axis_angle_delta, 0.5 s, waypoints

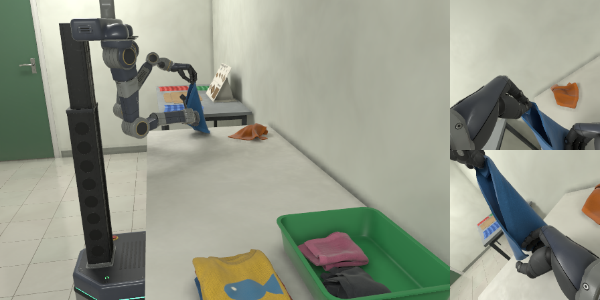R 357 247 899, -44 82 -37, 88 47 0, 33, tips 15 23 125, 21 71 125, 4 72 125, -13 71 122, -28 74 109. L 407 255 1093, 50 0 -86, -86 0 -50, 0, tips 12 -44 124, 20 -44 123, 3 -55 127, -12 -47 122, -27 -49 109. Base. Camera 207 -1797 1377, 17 94 -31, 98 -18 -1

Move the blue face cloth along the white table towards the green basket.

right position: -0.2 0.1 0.0; rotation: -0.23 0.54 0.81 0.6; gripper: 1.6; thumb: 0.0 0.9 0.0; index: 0.0 -1.0 0.0; middle: 0.0 -1.0 0.0; ring: 0.0 -1.1 0.0; little: 0.1 -1.0 0.0
left position: 0.0 0.0 0.0; thumb: 0.6 -2.5 -1.2; index: -0.1 0.8 -0.5; middle: 0.1 1.1 -0.6; ring: 0.0 0.0 0.0; little: -0.1 0.0 0.0
base: 0.0 0.0 0.0
